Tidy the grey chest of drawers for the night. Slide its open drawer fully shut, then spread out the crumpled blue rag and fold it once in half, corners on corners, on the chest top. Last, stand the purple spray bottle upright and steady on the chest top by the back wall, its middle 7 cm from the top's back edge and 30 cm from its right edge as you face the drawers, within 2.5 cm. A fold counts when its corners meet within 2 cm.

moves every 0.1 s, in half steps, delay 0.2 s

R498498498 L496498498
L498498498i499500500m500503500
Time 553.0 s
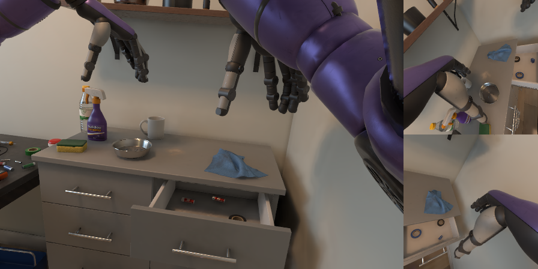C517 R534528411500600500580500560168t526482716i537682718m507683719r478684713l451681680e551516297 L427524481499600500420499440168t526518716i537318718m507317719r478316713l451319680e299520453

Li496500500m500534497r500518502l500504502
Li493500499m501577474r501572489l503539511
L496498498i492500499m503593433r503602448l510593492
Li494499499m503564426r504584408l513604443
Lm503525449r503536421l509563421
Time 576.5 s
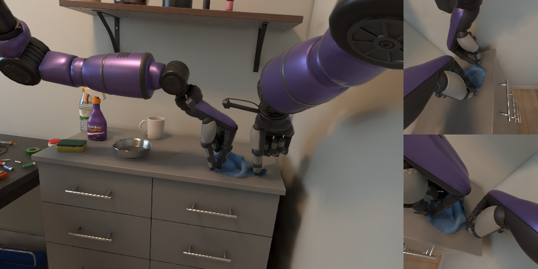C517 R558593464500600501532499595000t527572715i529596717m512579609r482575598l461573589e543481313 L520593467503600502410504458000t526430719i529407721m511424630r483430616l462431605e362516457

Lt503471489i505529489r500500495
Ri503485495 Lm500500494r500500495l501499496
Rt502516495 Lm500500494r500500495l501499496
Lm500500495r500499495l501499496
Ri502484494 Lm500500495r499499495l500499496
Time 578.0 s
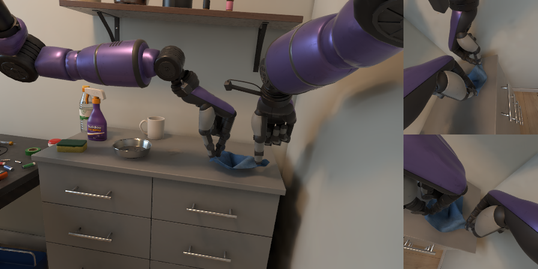C517 R556579462498600494533507594000t527573715i529596718m512579609r482575598l461573589e549473313 L517577465508600504410509457000t526430719i529409720m511421609r482426598l461427589e356513460

R473410471469498511500e454442567 L463420470505500491500r500499499
R474416467471498511500e454448565 L461426468505500492500
R472420465471498511500e448448567 L464426466505500494500
R474420459471498509500t502517494e448448567 L462426462505500494500
R471420456471500509500 L458430457503500494500
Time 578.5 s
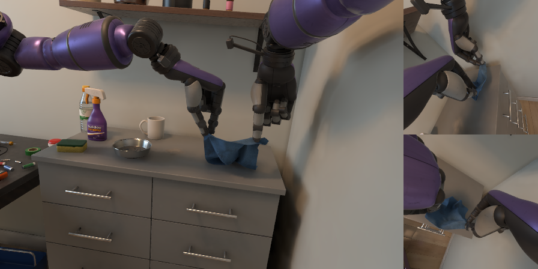C517 R549554451489594468531534589000t527573715i529596718m512579609r482575598l461573589e549458321 L507552456521597511413523457000t526430719i529409720m511421609r482425598l461427589e342510461

R470428458473500509500 L460436459503500494500
R470436462475498509500i503482493 L466444464502500496500e501492508
R471450469479496508500t502517494 L473458471502500498500e509492509
R478462479483496504500 L480472480502500500500
R481478488490496503500 L489486489
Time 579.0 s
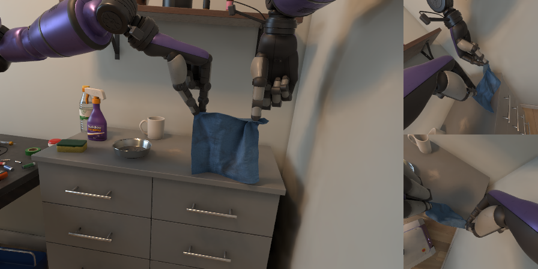C517 R544539440483586452529551581000t527573715i528597718m512579609r482575598l461573589e547448325 L499537447528595514415531457000t526430719i529408720m511421609r482425598l461427589e334507461

R491490493 L496494496
hold
hold
R496496498498500502500
hold
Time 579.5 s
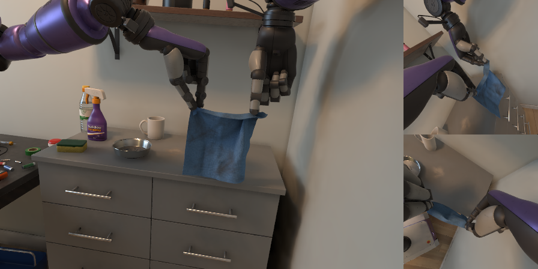C517 R542536439483583447527555579000t527573715i528597718m512579609r482575598l461573589e545446328 L498535446527595514415531457000t526430719i529408720m511421609r482425598l461427589e335507461

hold
hold
hold
hold
hold
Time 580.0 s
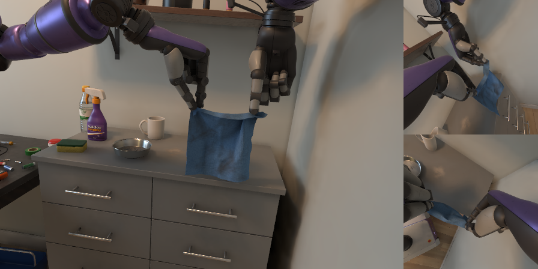C517 R542536439482583447526556578000t527573715i528597718m512579609r482575598l461573589e543446329 L498535446527595514415530457000t526430719i529408720m511421609r482425598l461427589e335507461

L496498498
hold
hold
hold
hold
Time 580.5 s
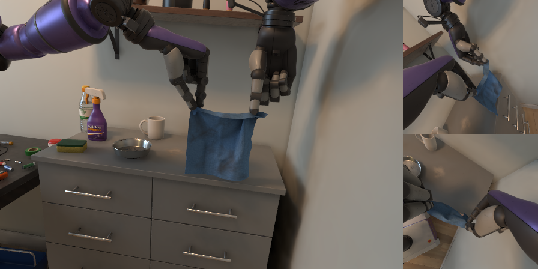C517 R542536439482583447526556578000t527573715i528597718m512579609r482575598l461573589e544446328 L497535446527595514415530457000t526430719i529408720m511421609r482425598l461427589e335507461

hold
hold
hold
hold
hold
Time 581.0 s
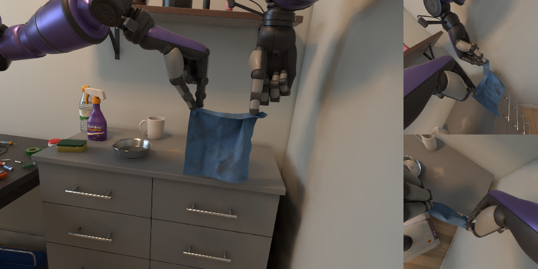C517 R542536439482583447526556578000t527573715i528597718m512579609r482575598l461573589e544446328 L497535446527595514415530457000t526430719i529408720m511421609r482425598l461427589e335507461

hold
hold
hold
hold
hold
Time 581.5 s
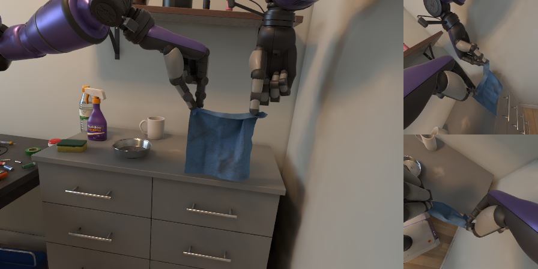C517 R542536439482583447526556578000t527573715i528597718m512579609r482575598l461573589e544446328 L497535446527595514415530457000t526430719i529408720m511421609r482425598l461427589e335507461

hold
hold
hold
hold
hold
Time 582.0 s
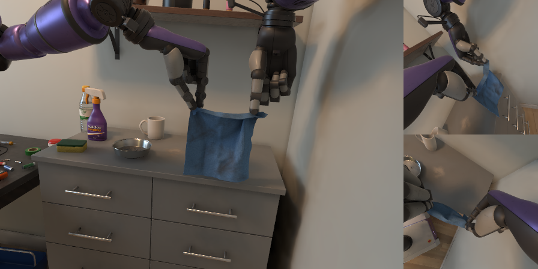C517 R542536439482583447526556578000t527573715i528597718m512579609r482575598l461573589e544446328 L497535446527595514415530457000t526430719i529408720m511421609r482425598l461427589e335507461

hold
hold
hold
hold
hold
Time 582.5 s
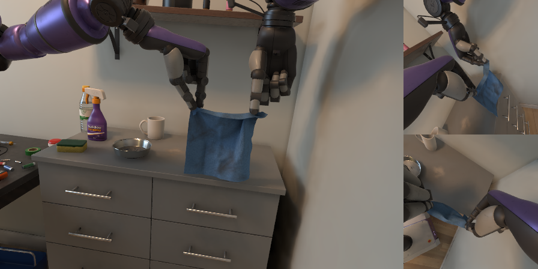C517 R542536439482583447526556578000t527573715i528597718m512579609r482575598l461573589e544446328 L497535446527595514415530457000t526430719i529408720m511421609r482425598l461427589e335507461

hold
hold
hold
hold
hold
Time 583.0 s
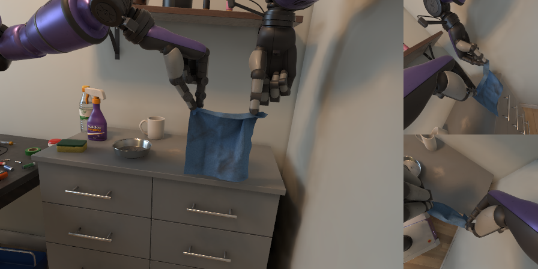C517 R542536439482583447526556578000t527573715i528597718m512579609r482575598l461573589e544446328 L497535446527595514415530457000t526430719i529408720m511421609r482425598l461427589e335507461

hold
hold
hold
hold
hold
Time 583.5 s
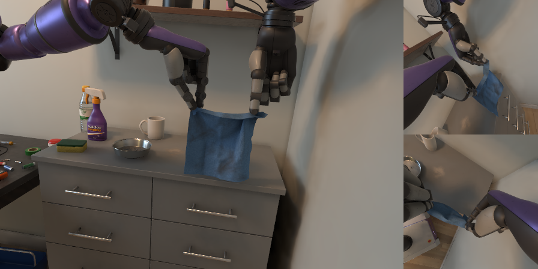C517 R542536439482583447526556578000t527573715i528597718m512579609r482575598l461573589e544446328 L497535446527595514415530457000t526430719i529408720m511421609r482425598l461427589e335507461

hold
R498512500502500498500 L496516504500500498500
R500528502504500498500 L495534509500500496500
R499550508508500497500 L496554520
R500562516515500496500 L496566532503500494500
R503568525519500494500 L498574540
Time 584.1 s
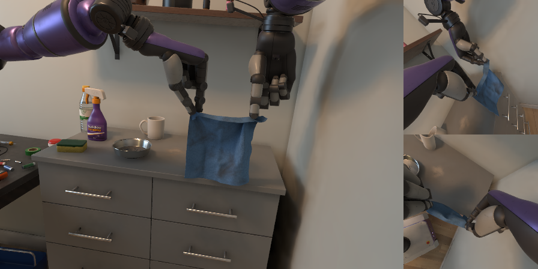C517 R542542441483585449527553580000t527573715i528597718m512579609r482575598l461573589e543450328 L497542448528595514415531457000t526430719i529408720m511421609r482425598l461427589e331508459

R504566533523500492500e484538502 L497572548503500494500e486500496
R502562538527500491500e491538495 L500564556e498498502
R501556542531502489500e493544489 L503560561
R501552544533502490500e493544487 L507554563
R503552545533500490500 L507552563
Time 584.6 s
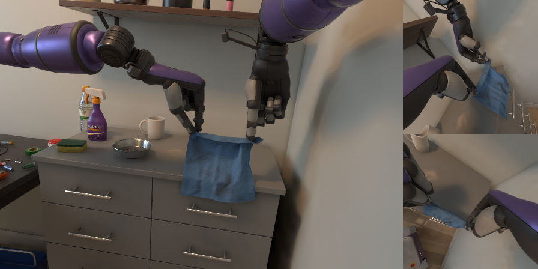C517 R544561452490594466530535589000t527574715i529597718m512579609r482575598l461573589e544460324 L498562462530594515415534458000t526430719i529408720m511421609r482425598l461427589e324506458

R503552545533500490500 L505552563
R501550546535500490500 L505548563
R501546544533500490500 L505544561
R501542542533500492500 L506540559
R500534540531500491500 L504534557
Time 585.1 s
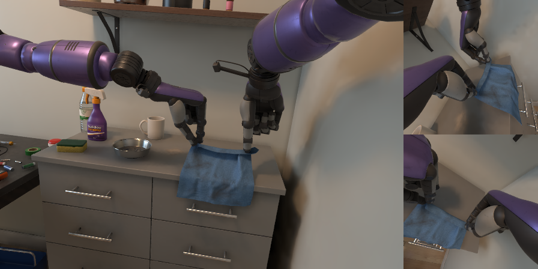C517 R547576468499600493531507595000t527573715i529596718m512579609r482575598l461573589e543471320 L501577479530594514415533459000t526430719i529408720m511421609r482425598l461427589e326506459

R500530538529502491500 L504526555
R500524538529502491500 L504520551
R500522536527500491500 L505520549
R498522536527500491500 L505518549
R498522538527502491500 L505518549
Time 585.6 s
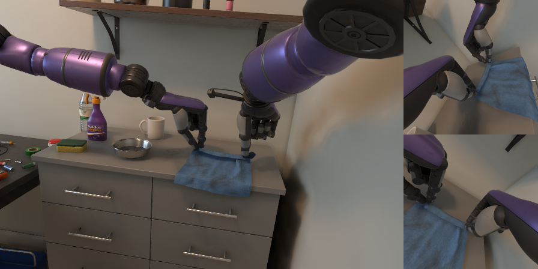C517 R548585482505599516531483594000t527573716i529596717m512579609r482575598l461573589e536480319 L503585494530594515416534458000t526430719i529408720m511421609r482425598l461427589e329505461

R498522536527502491500 L503518549
R496518534527502489500 L505514547
R500514522523502491500e402510547 L502510536
R497508510517502492500e418492549 L501506524
Re437490539
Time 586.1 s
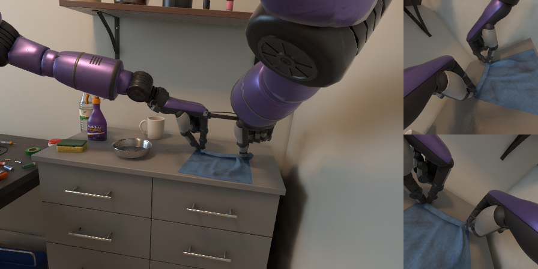C517 R549591493511593535529463588000t527573716i529596717m512579609r482575598l461573589e522488324 L505591507531594514416534458000t526430719i529408720m511421609r482425598l461427589e334503464

R494488495 L498498502
hold
R495492489502500498500
hold
hold
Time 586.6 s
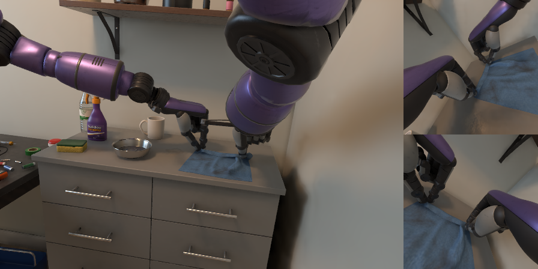C517 R550590496513591540529458586000t527573716i529596717m512579609r482575598l461573589e519488325 L505591509531594515416535458000t526430719i529408720m511421609r482425598l461427589e334504464

hold
hold
hold
hold
R491496487
hold
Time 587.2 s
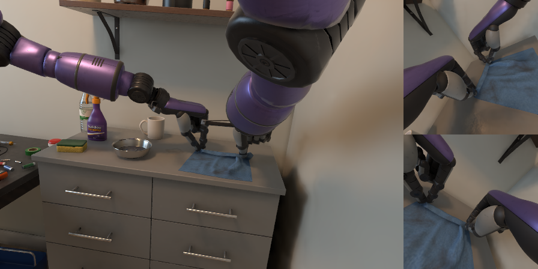C517 R551590496514591540529458586000t527573716i529596717m512579609r482575598l461573589e519488325 L505591509531594516416535458000t526430719i529408720m511421609r482425598l461427589e334504464

R493494489
hold
hold
hold
hold
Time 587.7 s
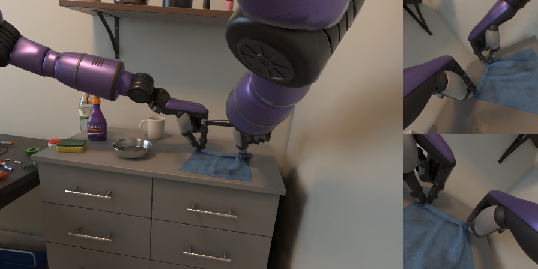C517 R550590496514591540529458586000t527573716i529596717m512579609r482575598l461573589e519488325 L505591509531594516416535458000t526430719i529408720m511421609r482425598l461427589e334504464

hold
R494486485498500502500 L497486490498500502500
R490476479494500501500 L494474483498498504500
R489464471490498503500e537454510 L493460475497494506500e522486519
R484460462485496506500e548448505 L492450465497494508500e524484523
R487454456479496508500e546446505 L490442461495494509500
R485452454473492507500e535440512 L489442453493496511500
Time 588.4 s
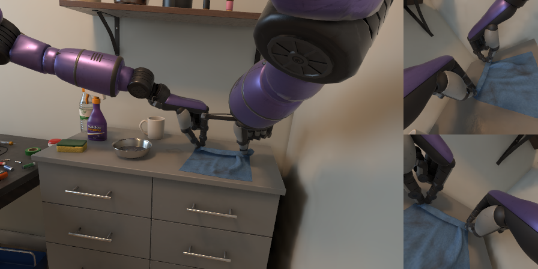C517 R550583493513592537531461587000t527573716i529596717m512579609r482575598l461573589e533483320 L504585505528595515417532455000t526430719i529408720m511421609r482425598l461427589e333501466

R487454456469492507500e519436524 L487448450494498513500
R490460461467494506500e496446536 L487460454494500513500
R490470463467496510500e479458542 L489474456493500511500
R486478464466496512500 L489482458493500509500
R488488460469498509500 L487494452493502511500
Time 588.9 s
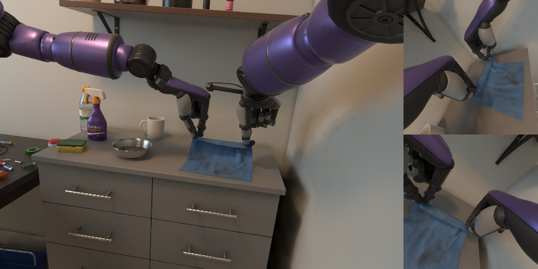C517 R548572482505599516531483594000t527573716i529596717m512579609r482575598l461573589e543471319 L501572493519598512416522450000t526430719i529409720m511421609r482425598l461427589e333496470

R487498454471500509500 L486504446493502511500
R487514450475500507500 L484518442493502511500
R488526448479498506500 L485530440493502511500
R489532451481500506500 L486538446495500511500
R491534457485500504500 L489538454495500509500
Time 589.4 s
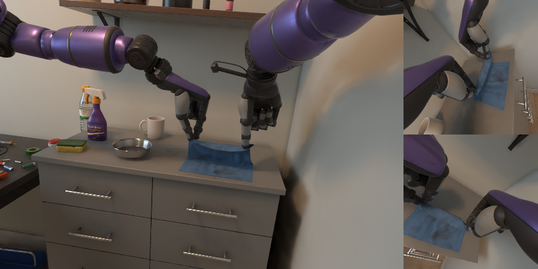C517 R545574468497599490530510595000t527573716i529596717m512579609r482575598l461573589e542467322 L496574477509599505414511449000t526430719i529409720m511421609r482425598l461427589e335498469

R490534465490500503500 L490538463495502508500
R491532471492500501500 L489538469495502508500
R492530477494500501500 L491538473495500506500
R494532479 L492538477498500504500
R494530479498500500500e468514519 L494534479498500504500
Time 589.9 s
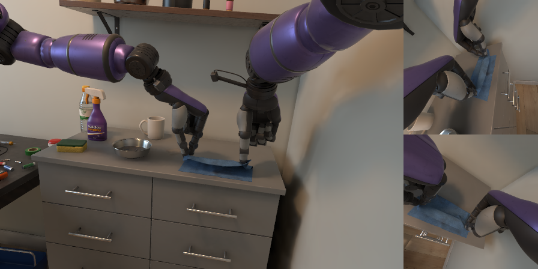C517 R543584459494598482530519593000t527573716i529596717m512579609r482575598l461573589e541472321 L494584467503600501414503449000t526430719i529409720m511421609r482425598l461427589e338504465

R496524481498500500500 L496526483
R497512490 L495518489
hold
hold
R496494496
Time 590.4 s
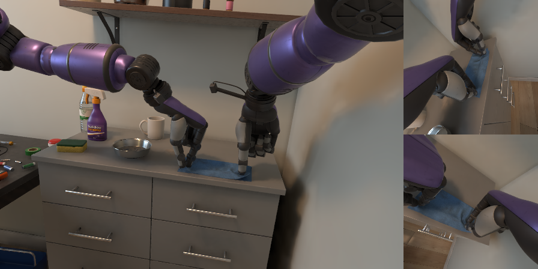C517 R542591456493598480530521593000t527573716i529596717m512579609r482575598l461573589e540474320 L493592463500600500414500449000t526430719i529409720m511421609r482425598l461427589e339507463

hold
hold
hold
hold
hold
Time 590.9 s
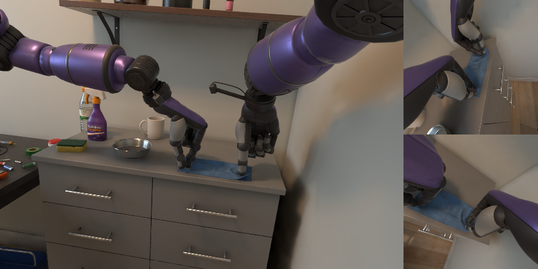C517 R542591456493598480530521593000t527573716i529596717m512579609r482575598l461573589e540474320 L493592463500600500414500449000t526430719i529409720m511421609r482425598l461427589e339507463

hold
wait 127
Rt502515494i503485494m500500501r500500501l500500501 Lt502474491i504524491m500500501r499500500
Rt500499499i500499499m500498507r500497504l501500504 Lt501495496i501503498m500501503r500503504l501501503
Rt499476502i498518501m500495511r500496511l502496507 Lt500526500i498471502m500502512r500504511l502504510
Rt500470503i498522502m499498517l501497508 Lt500537499i497460499m500502517l501503509
